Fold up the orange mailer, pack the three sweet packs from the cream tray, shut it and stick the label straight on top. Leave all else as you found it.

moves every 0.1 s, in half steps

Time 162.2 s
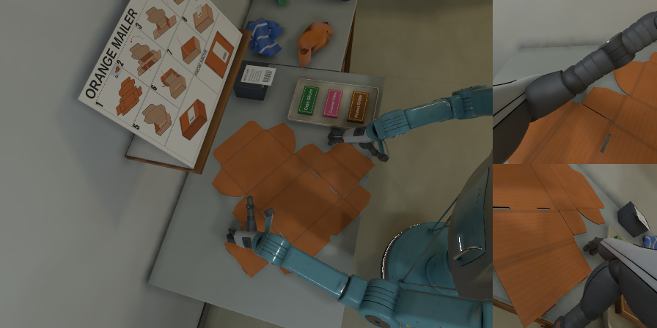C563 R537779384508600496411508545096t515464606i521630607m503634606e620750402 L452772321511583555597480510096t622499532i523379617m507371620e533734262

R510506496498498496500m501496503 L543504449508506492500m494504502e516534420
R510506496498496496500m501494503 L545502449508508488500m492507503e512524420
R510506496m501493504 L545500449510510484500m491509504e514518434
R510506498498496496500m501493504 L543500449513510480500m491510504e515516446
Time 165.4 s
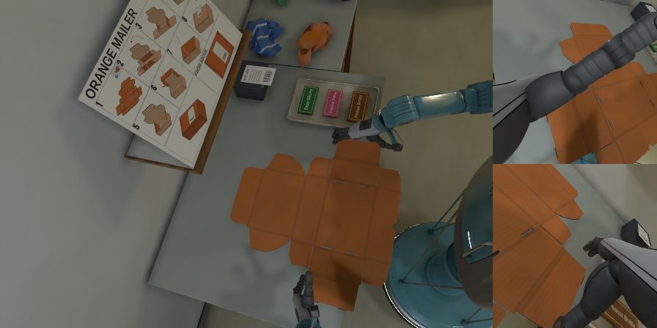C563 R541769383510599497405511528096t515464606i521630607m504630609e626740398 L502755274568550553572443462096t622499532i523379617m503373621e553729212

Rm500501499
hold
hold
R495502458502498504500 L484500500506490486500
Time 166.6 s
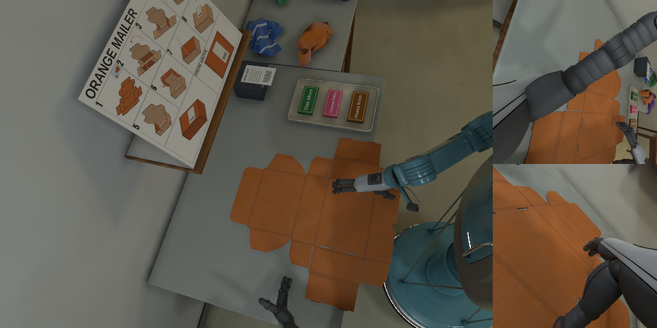C563 R536772341492600501402492518096t515464606i521630607m504630608e622748375 L485753276552498586552421467096t622499532i523379617m504373621e546729221

R497542474502498506500 L466500503519472467500
R500536492504500516500 L468500503519472467500
R504524498505500528500e544498515 L468500503519474467500
R506512500505500534500 L468500503519474467500
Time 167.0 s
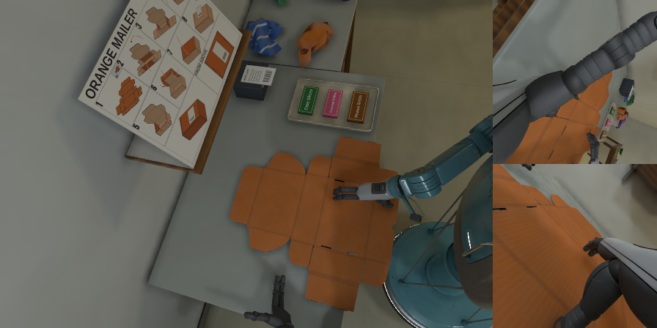C563 R536778339478597505404478517096t515464606i521630607m504630608e628749375 L477752277530474592538415464096t622499532i523379617m504373621e544729225

R506508502505500536500 L470500503517474468500
R506504500507500536500 L482500502511484480500
R506502500507500534500
R504502500503498522500t501500501 L498500500
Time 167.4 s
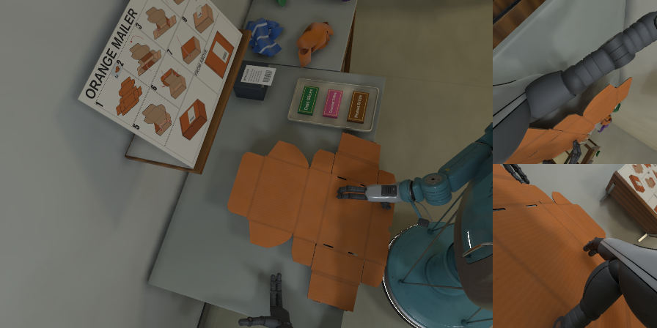C563 R536779339455589508412455516096t515464606i521630607m504630608e638748375 L474752277518465592531413461096t622499532i523379617m504373621e544729227

hold
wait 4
R498500502
hold
hold
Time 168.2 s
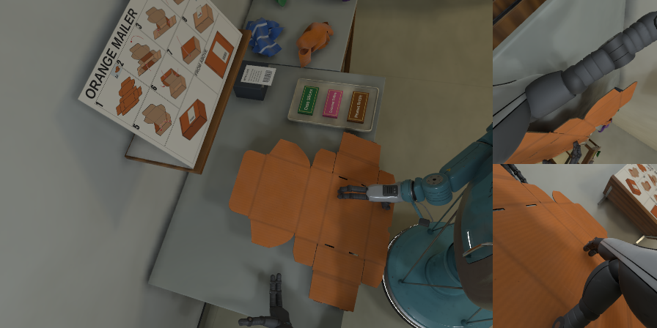C563 R536779339454588508413453515096t516463606i521630607m504630608e639747376 L474752277518466592531413461096t622499532i523379617m504373621e544729227

Rt499500500
hold
L502500506
Rt499501500 L507502534502504500500
L514504564504508500500
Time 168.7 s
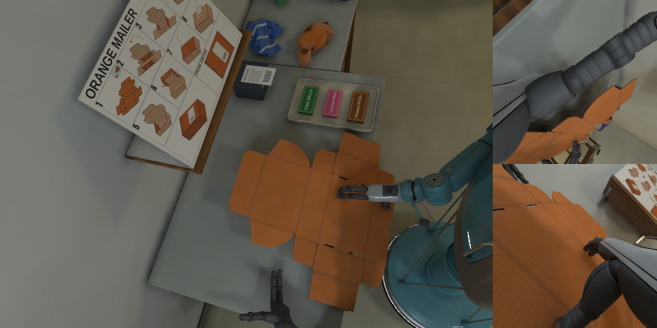C563 R536779339454588508413453515096t515463606i521630607m504630608e639747376 L475752281520465591530414460096t622499532i523379617m504373621e544730228

L518506579504510500500
Rt499501501 L518506579504510500500
L518504573504510500500
L518504569504508500500
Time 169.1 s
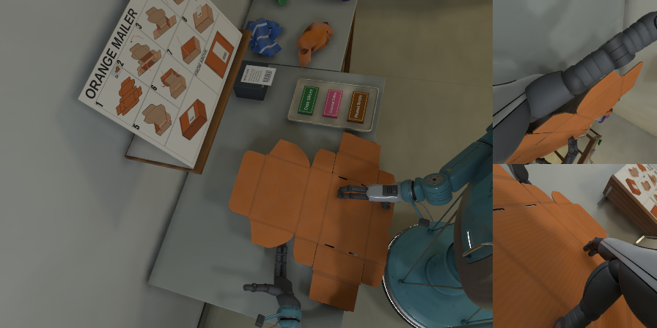C563 R536779339454588508413453515096t515463606i521630607m504630608e639748376 L479753298527462589527415455096t622499532i523379617m504373621e544731237

L520504565502506500500
L520502563502506500500
L518502561500506500500
R498500502500500498500 L516502556500506500500
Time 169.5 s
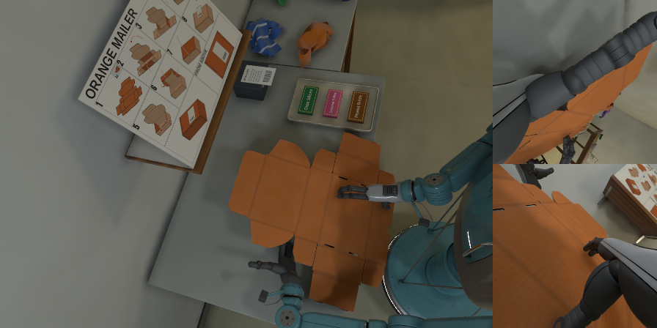C563 R536779339454589508413454515096t515463606i521630607m504630608e639748376 L483753311531461587525415453096t622499532i523379617m504373621e544732244

R498500500498502486500 L511502536
R496500498495502472500t500501501 L504502512500502500500
R496496496493502464500t500501501 L500500500
R498492494493502462500
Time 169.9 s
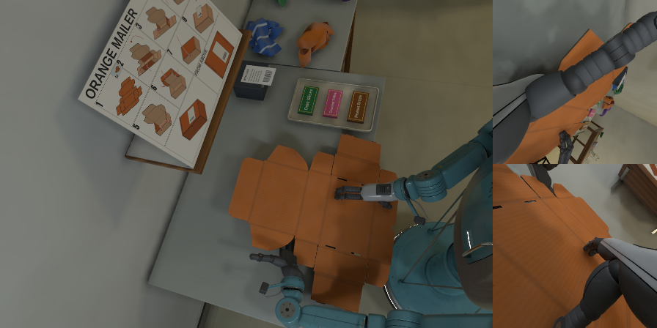C563 R536779339474596505405473518096t515464607i521630607m504630608e633748374 L484754314532461586525415453096t622499532i523379617m504373621e544732246

R503488480493498462500t501500500e444504484 Li500497498
R507486464493492466500e438500492 Li501493495
R516488440497488476500e450500491 Li501492495
R524494425498486488500m500499501e471502475 Li501493495
